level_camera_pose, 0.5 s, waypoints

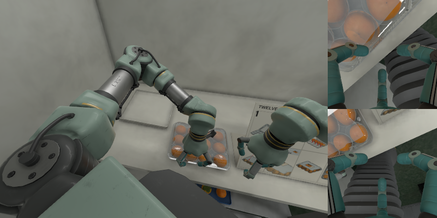R 292 464 189, 1 100 0, 37 0 -93, 57, tips 0 -37 138, 32 18 138, -32 18 138. L 111 558 241, -3 99 -16, 87 -5 -49, 55, tips 0 36 137, 30 -17 136, -31 -18 137. Base. Head 39 46. Camera 624, 0 72 70, 100 0 0
R573616297501600500537500407057t500500500i500500500m500500500 L528639310497599484587495451055t500500500i500500500m500500500 B500500500 E500500

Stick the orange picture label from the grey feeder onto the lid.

Ri499500500m501500500 L530629313498599485595497469057t500500501i501500501
